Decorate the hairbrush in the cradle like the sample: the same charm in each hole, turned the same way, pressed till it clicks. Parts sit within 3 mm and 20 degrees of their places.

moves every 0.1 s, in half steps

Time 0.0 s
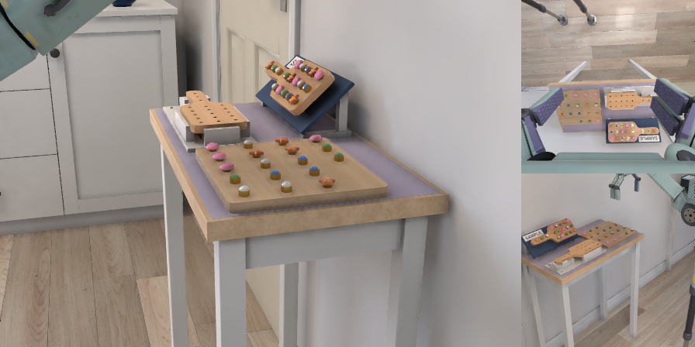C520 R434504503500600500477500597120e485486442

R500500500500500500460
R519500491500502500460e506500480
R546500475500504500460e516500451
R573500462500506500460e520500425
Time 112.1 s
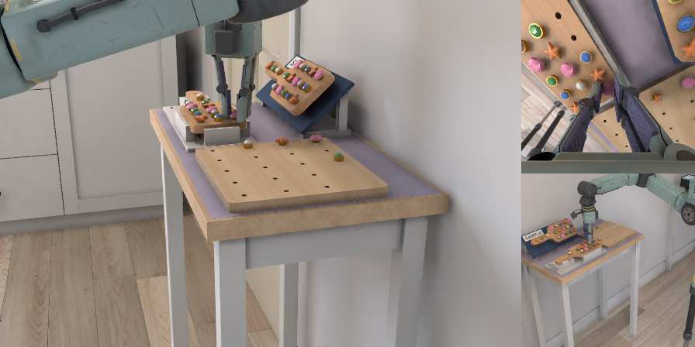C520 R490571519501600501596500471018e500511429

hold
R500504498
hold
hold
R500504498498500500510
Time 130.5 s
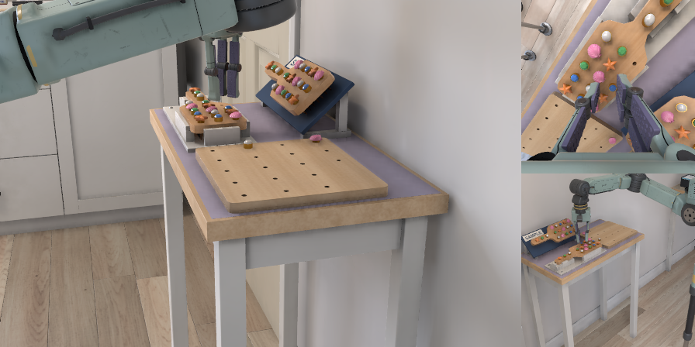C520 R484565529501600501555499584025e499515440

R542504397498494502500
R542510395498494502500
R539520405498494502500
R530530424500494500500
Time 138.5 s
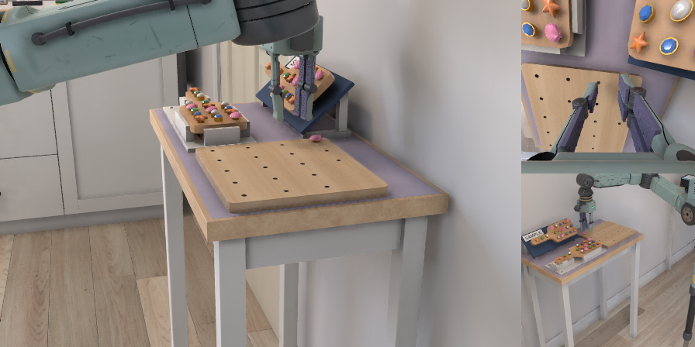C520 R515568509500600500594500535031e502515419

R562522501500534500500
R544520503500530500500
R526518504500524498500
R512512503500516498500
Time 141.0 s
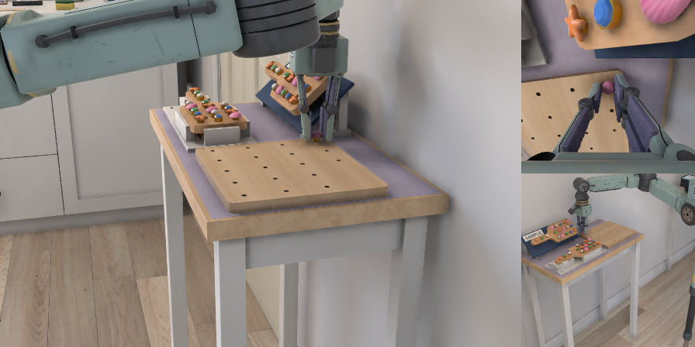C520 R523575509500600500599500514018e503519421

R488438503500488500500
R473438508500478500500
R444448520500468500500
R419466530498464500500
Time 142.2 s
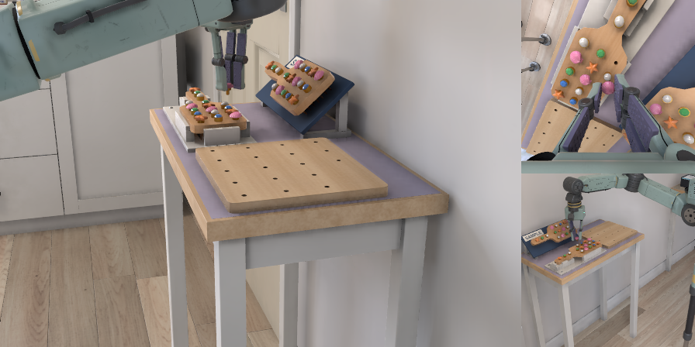C520 R486562538500600500567500575018e495513449

R478502548500468500500
R488500531500478500500
R495500514502490500500
R498500504502496500500
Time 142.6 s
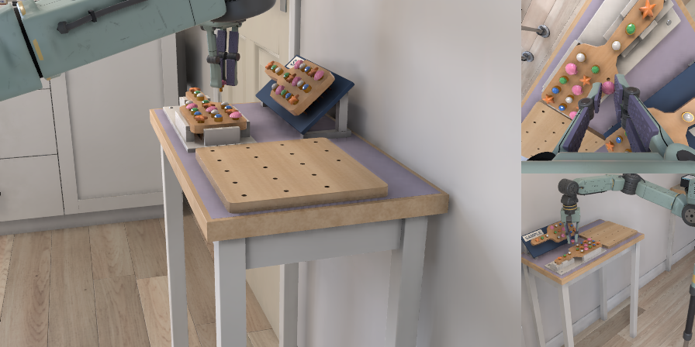C520 R483562545500600500553500585018e492514456

hold
hold
R502518498
R502536498
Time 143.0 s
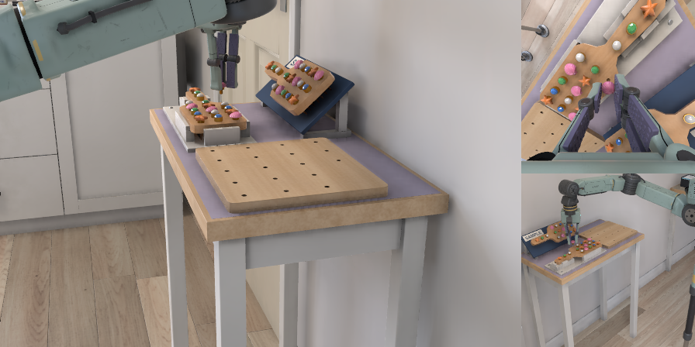C520 R483565545500600500552500585018e493514456

R502538500
R500524500
R500518500
R500518500
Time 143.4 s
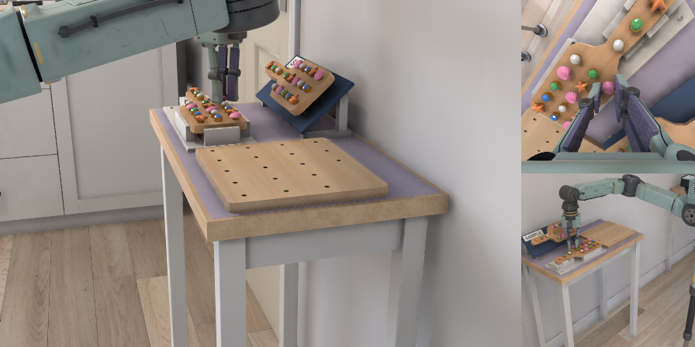C520 R483570545500600500553500585018e494517455

R500520500
R500522500
R500522500
hold
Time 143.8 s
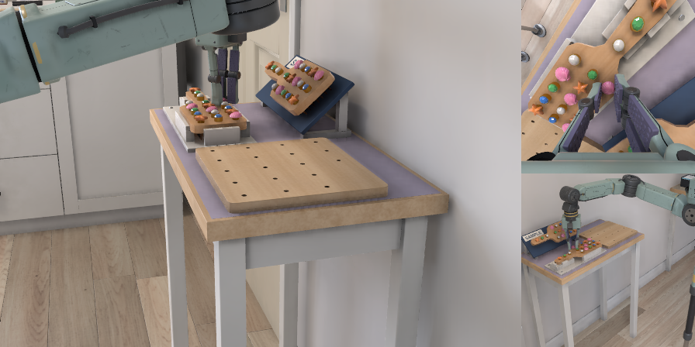C520 R483570545500600501553499585018e494518455

R500514500
R500506500
hold
R500506500
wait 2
R500516500
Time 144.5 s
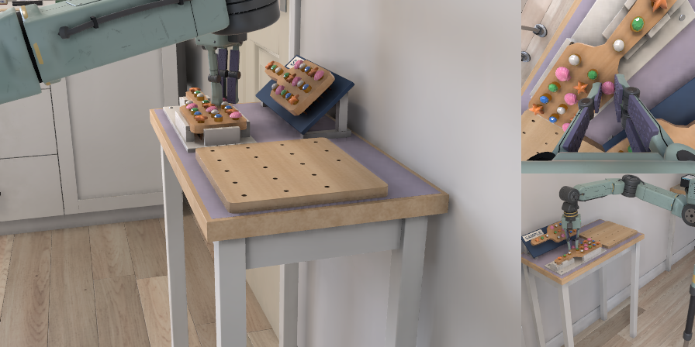C520 R483570545500600500553500585018e494518455

R500526500
R500528500
R500526500
R500514500
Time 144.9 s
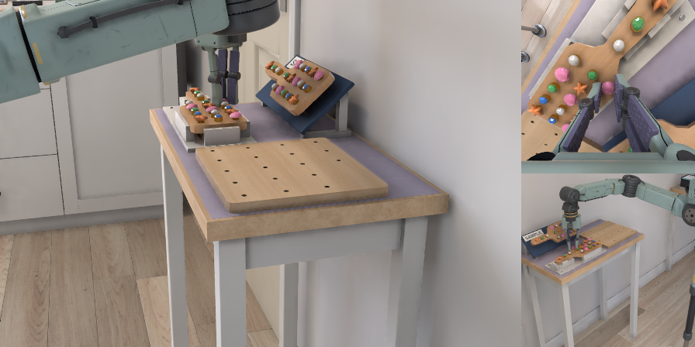C520 R483571545500600501553499585018e494518455

R500506500
R500502500
hold
hold
R500502500500500500510
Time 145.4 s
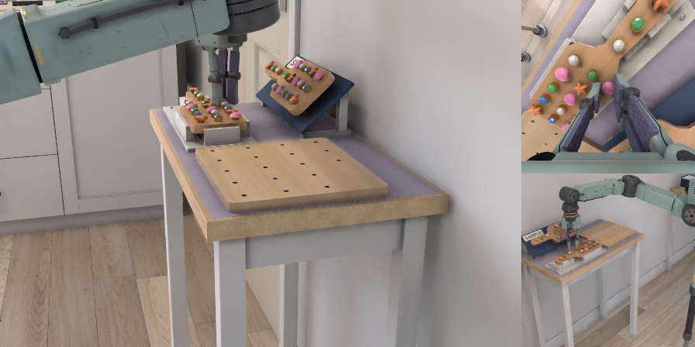C520 R483571545500600500553500585018e494518455

R500502500500500500506
hold
hold
R500488500
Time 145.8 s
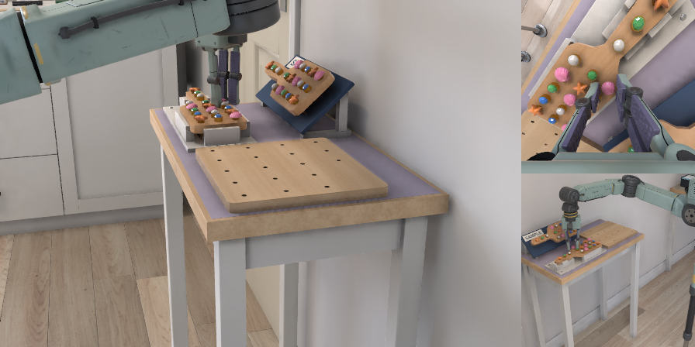C520 R483571545500600500553500585024e494518455

R500466500
R496458498500506500476
R489474491500516500500
R483492485498528500500
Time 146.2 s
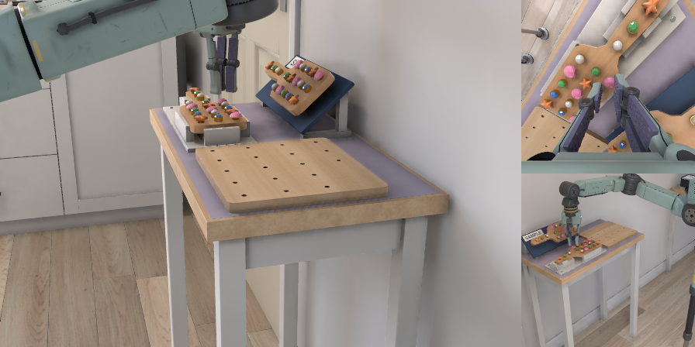C520 R482565544500600500557500582014e493515455

R479500480500534500500
R477500480500538500500
R477500480500540500500
R477502480500540500500
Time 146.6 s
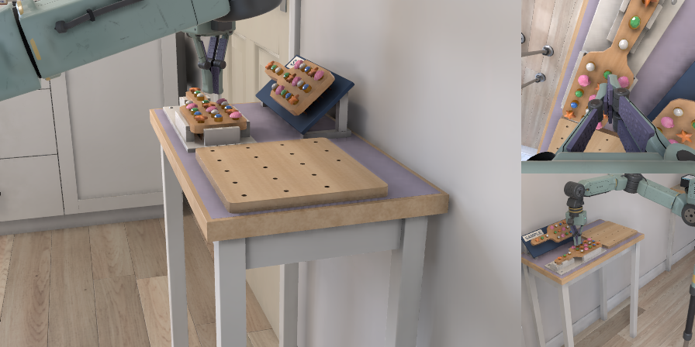C520 R477565540500600500576500564000e494513452

R478504478500540500500e507500485
R479504480500540500500
R481504484500540502500
R485504489500534502500
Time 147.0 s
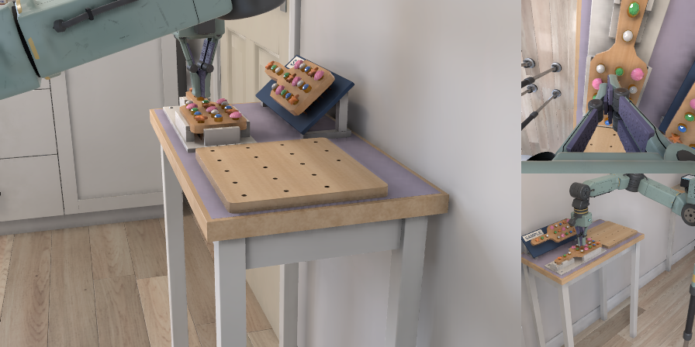C520 R473565536500600500592499540000e495512449

R493502491500526500500
R496502496498516500500
hold
R500500500500502500500
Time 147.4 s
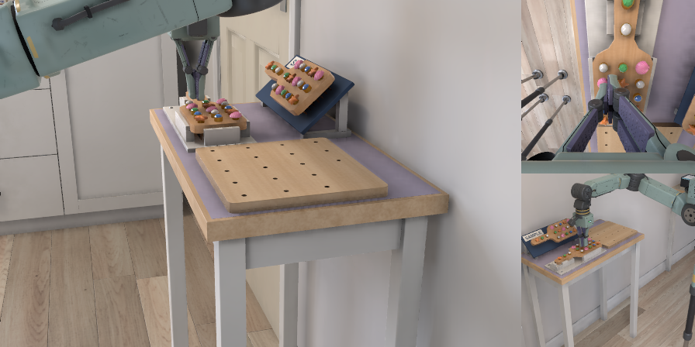C520 R472566535500600500596500528000e495511448

hold
hold
R500508500
R500516500
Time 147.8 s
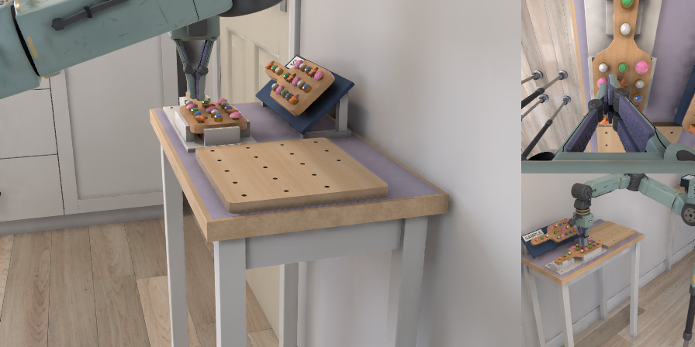C520 R472566535500600500596500527000e495511448

R500518500
R500514500
hold
hold
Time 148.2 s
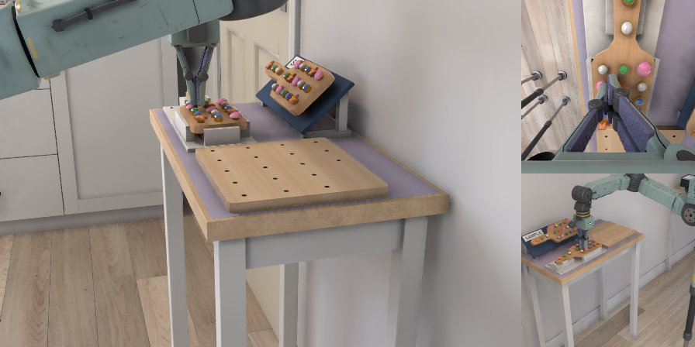C520 R472568535500600500596499527000e496512448

R500518500
R500528500
R500530500
hold
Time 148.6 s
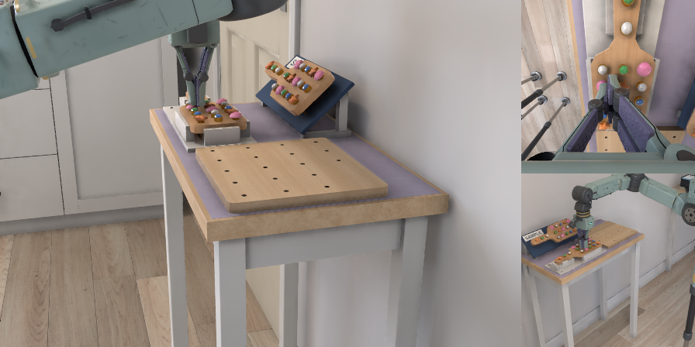C520 R472569535501600501596499527000e496513448

R498516500
R498506500
R498504500
hold
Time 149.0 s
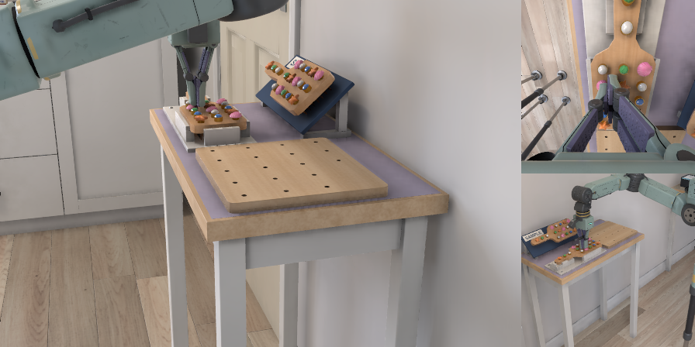C520 R472569535500600500596499527000e496513448

hold
R498482500
R502462498
R521466484
R545486465
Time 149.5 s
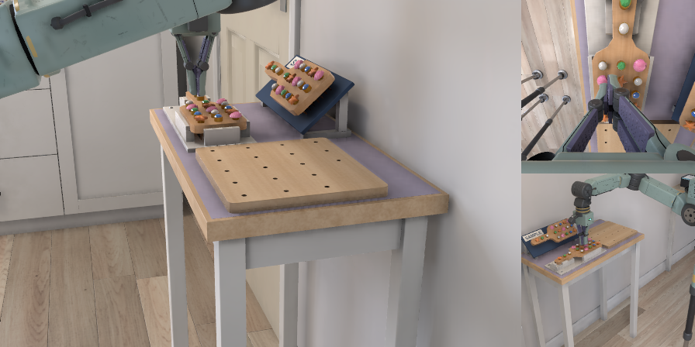C520 R473563534501600500596499527000e496510446

R562502453
R568506449
R562508451
R551508460
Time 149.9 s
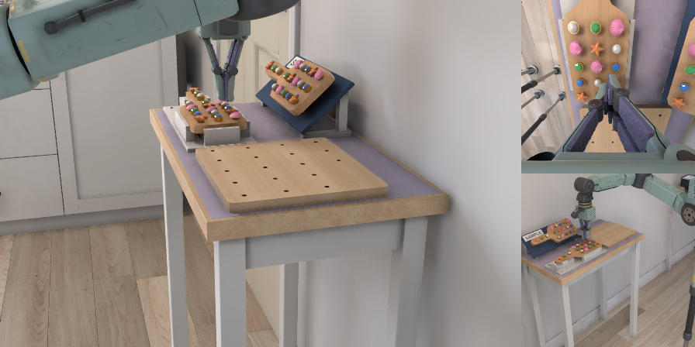C520 R485564525500600500596500527000e499511434

R534508473
R521508484
R511506493
hold
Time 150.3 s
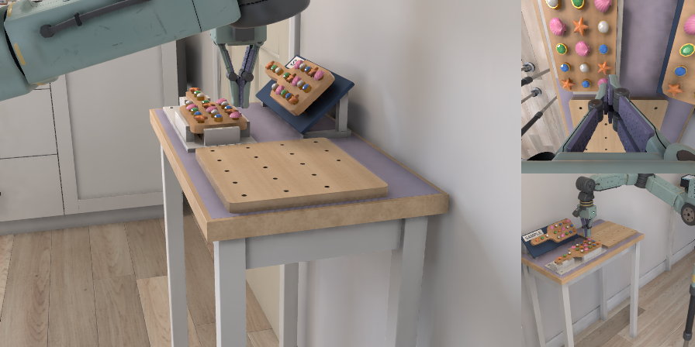C520 R492566519500600500596500527000e501512430

hold
hold
R500508500
R500516500
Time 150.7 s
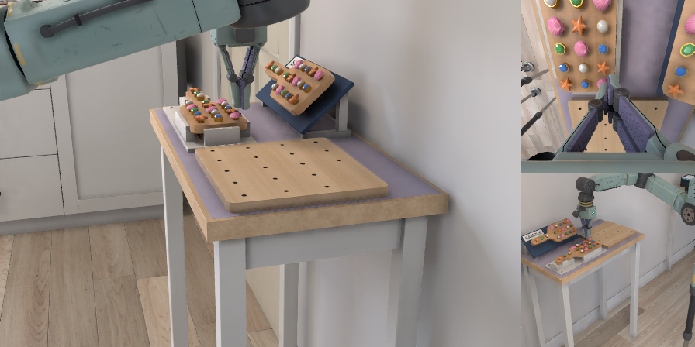C520 R492567520500600500596500527000e501512430

R500518500
R500514500
hold
hold
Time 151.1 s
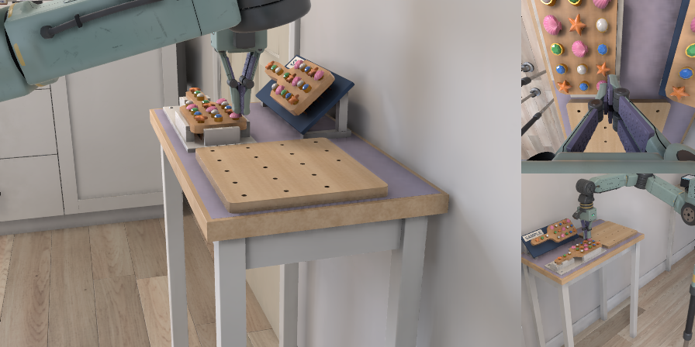C520 R492569520500600500596500527000e501514430

R500518500
R500530500
R500532500
R500528500
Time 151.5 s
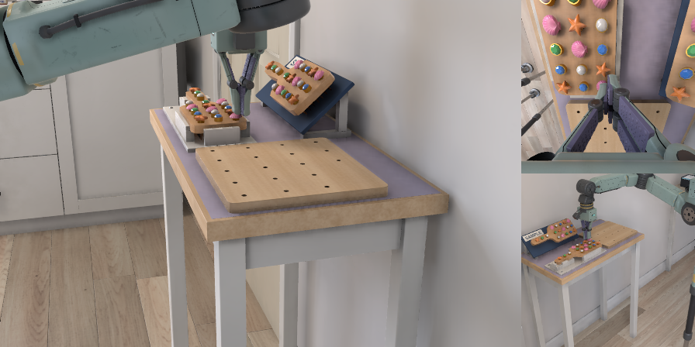C520 R492569520501600501596499527000e501514430

R500518500
R500506500
R500504500
hold
hold
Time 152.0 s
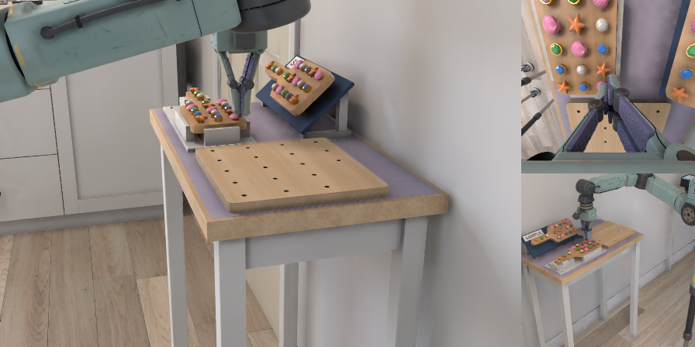C520 R492569520500600500596500527000e501514430

R498482500
R498456498
R494430494
R489418485500500500540
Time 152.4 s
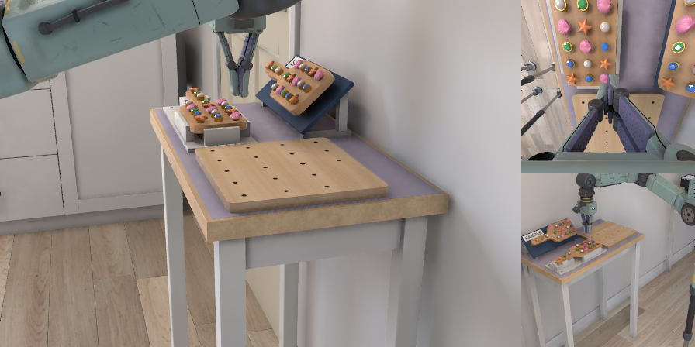C520 R491559519500600500596500527000e500510429

R478416472500500500540
R467418457500500500540
R460432447498500500540
R460448447498500502540
